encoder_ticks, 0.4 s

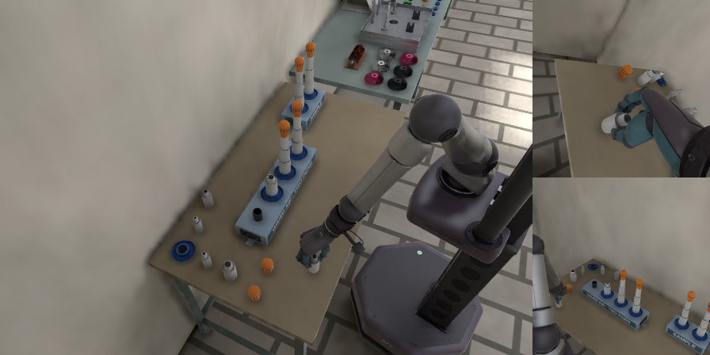R joints -70 44 -13 117 -19 -19 25, 298 409 820, 0 0 -100, 54 84 0, 26, tips 15 24 124, 24 65 125, 7 66 125, -10 40 62, -21 40 56. Torso joints 687. Base. Camera 15 886 1884, 44 -47 -77, -77 -64 -6
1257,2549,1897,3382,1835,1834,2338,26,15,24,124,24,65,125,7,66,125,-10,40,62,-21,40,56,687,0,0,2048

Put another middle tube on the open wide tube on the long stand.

1401,2414,1974,3383,1753,1966,2362,11,19,61,109,21,46,118,5,46,116,-10,41,57,-21,40,53,687,0,0,2048
